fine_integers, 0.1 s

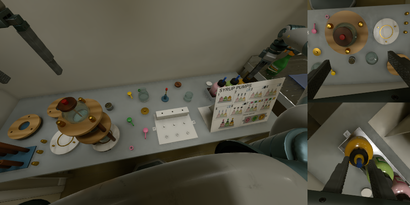R 516 -829 983, 0 0 -100, -55 83 0, 42. L 455 257 1281, 0 0 -100, 0 100 0, 128. Base. Head -15 55. Camera 125 -21 1490, 55 -15 -82, -26 -97 0
51573,-82869,98262,-9100,30061,38,4187,45511,25680,128058,22,-31390,-22,12800,0,0,0,-2627,9614

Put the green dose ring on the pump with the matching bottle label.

51517,-82853,103902,-11687,29160,59,4178,45427,25736,128077,22,-31394,2,12800,-3,-1,-3,-2639,9611
